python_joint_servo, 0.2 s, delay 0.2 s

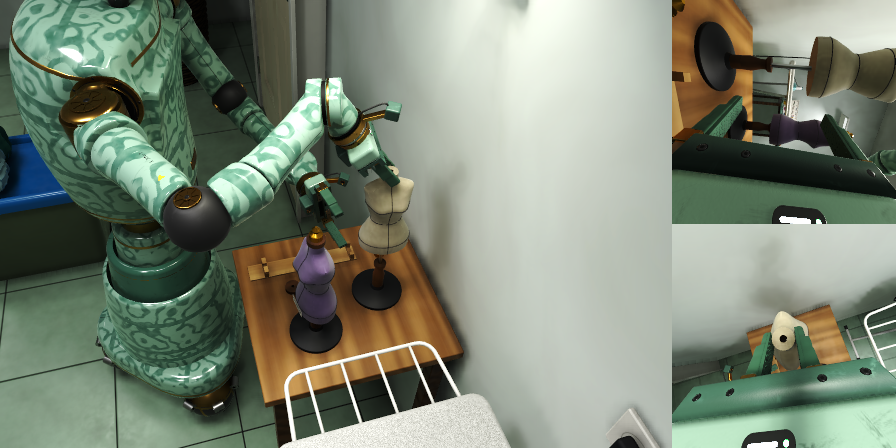R joints 105 56 -87 112 94 -86 -103, 574 -244 367, 59 8 -80, 13 -99 0, 30. L joints 33 4 -58 75 -69 13 -15, 489 -170 135, 44 -90 -6, -11 -13 99, 110. Torso joints 314. Base. Camera 428 -1039 1093, 4 68 -74, 100 -3 3
right.servo_j([1.836, 0.970, -1.526, 1.949, 1.640, -1.508, -1.796])
right.gripper.move(0.030)
left.servo_j([0.573, 0.064, -1.005, 1.301, -1.199, 0.221, -0.254])
left.gripper.move(0.110)
torso.move(0.314)
base.move(0.000, 0.000, 0.000)

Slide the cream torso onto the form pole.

right.servo_j([1.709, 0.979, -1.549, 1.960, 1.484, -1.399, -1.805])
right.gripper.move(0.020)
left.servo_j([0.572, 0.064, -1.005, 1.302, -1.200, 0.221, -0.254])
